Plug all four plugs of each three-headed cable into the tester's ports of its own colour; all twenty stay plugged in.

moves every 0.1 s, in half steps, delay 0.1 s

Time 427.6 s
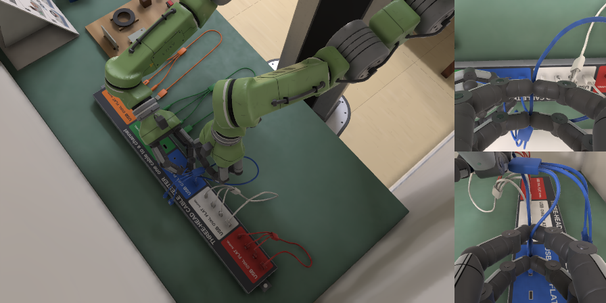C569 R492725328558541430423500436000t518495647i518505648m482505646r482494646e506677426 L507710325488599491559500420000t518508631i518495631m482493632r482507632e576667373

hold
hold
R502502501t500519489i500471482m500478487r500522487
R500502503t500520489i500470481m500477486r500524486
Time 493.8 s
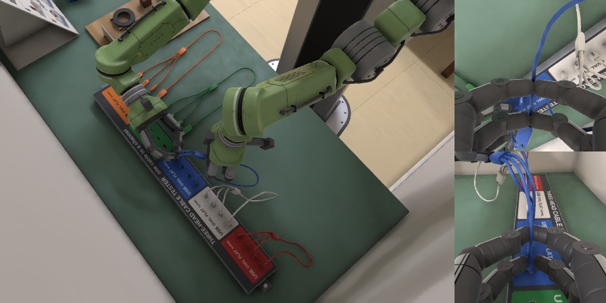C569 R484729338558534426422499438000t518497644i518505645m482509647r482492646e502677430 L509713329485599501497500400000t518509631i518495632m482493632r482507632e579668373

R505518504
R505520504
R505516504
Rm500444441
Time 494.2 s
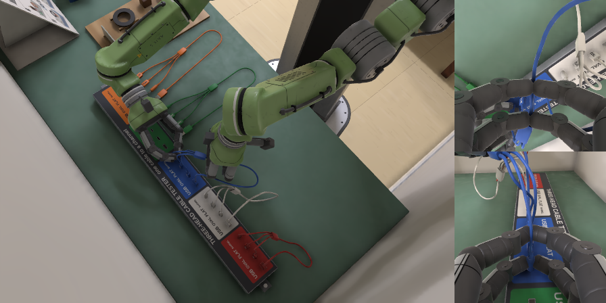C569 R484730338558534426422499438000t518497644i518505645m482509647r482492646e501677430 L509713329485599501497500400000t518509631i518495632m482493632r482507632e579668373

hold
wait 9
R503506502
R503502502
R503500502
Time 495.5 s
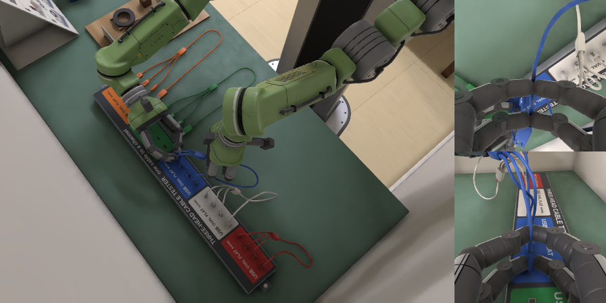C569 R484730338558534426422500438000t518497644i518505645m482509647r482492646e502677430 L509713329485599501497500400000t518509631i518495632m482493632r482507632e579668373

hold
hold
Rt500533475i500452454m500447450r500552452
Rt500500497i500481487m500475484r500524485
Rt500469503i500518503m500511498r500489498
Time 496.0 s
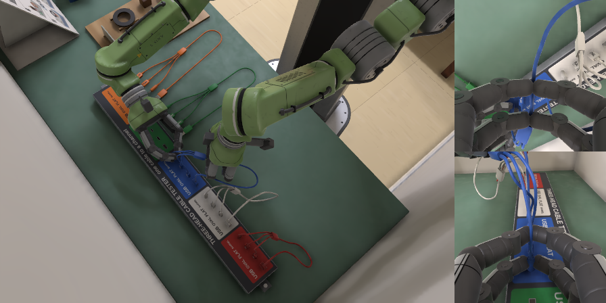C569 R484730338558534426422500438000t518495645i518505645m482509647r482491646e502677430 L509713329485599501497500400000t518509631i518495632m482493632r482507632e579668373

Rt501468503i500523505r500489498
Rt500466502i500525507m500512498r500489498
R500498500t500480499i500525503m500516500r500484500
Rt500489499i500522500m500512502r500487502
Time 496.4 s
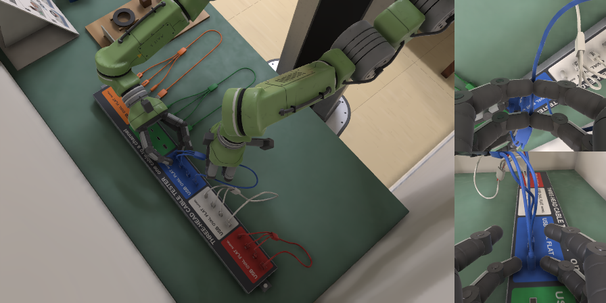C569 R484730338558534426422500438054t518458647i518527650m482522644r482480644e502677430 L509713329485599501497500400000t518509631i518495632m482493632r482507632e579668373

Ri500521499m500507502r500492503
Ri500520497m500501502
Ri500516497
Rm500499500r500501500
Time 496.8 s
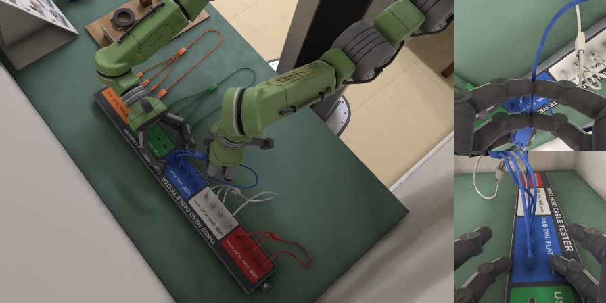C569 R484730338558534426422500438082t518454647i518552648m482528647r482471647e502677430 L509713329485599501497500400000t518509631i518495632m482493632r482507632e579668373

hold
R501496506
R486488522
R471478543 L502500501500498500500
